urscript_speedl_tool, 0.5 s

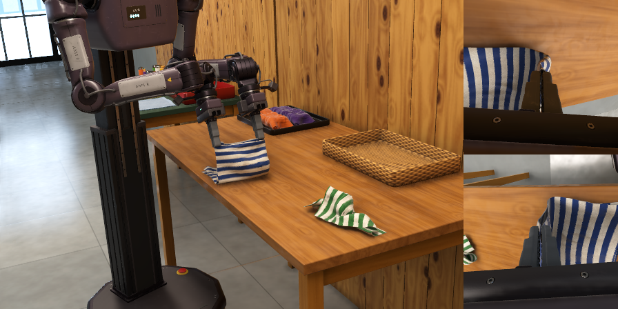R -76 464 1582, 16 92 -36, -37 40 84, 3. L 56 464 1634, 16 92 -36, 37 -40 -84, 2. Base. Camera 588, -2 30 95, 100 6 0

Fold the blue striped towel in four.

speedl(in_tool([-0.001, 0.104, 0.014, 0.25, 0.01, 0.00]), a=5) # right
rq_move(249) # right
speedl(in_tool([0.001, -0.103, 0.014, -0.25, 0.00, 0.00]), a=5) # left
rq_move(248) # left
set_base([0.000, 0.000, 0.000])
